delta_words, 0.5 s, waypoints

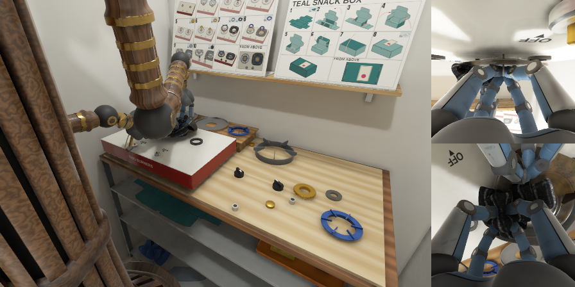R -180 400 952, -13 99 1, 23 2 97, 19, tips 0 -21 175, 22 -5 176, 5 17 176, -18 2 175. L -276 419 939, 42 52 74, -79 61 3, 1, tips 0 12 174, 9 -1 179, -1 -9 178, -9 2 179. Base. Camera 1362, -1 47 88, 100 1 0

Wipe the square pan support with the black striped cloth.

R left 4 down 3 near 3 tipnear 2 close 15t500532476i453506461m495456460r543498461 L left 2 down 4 near 1 tipnear 1 close 1t500473478i449500448m501549449r551499448 B500500500
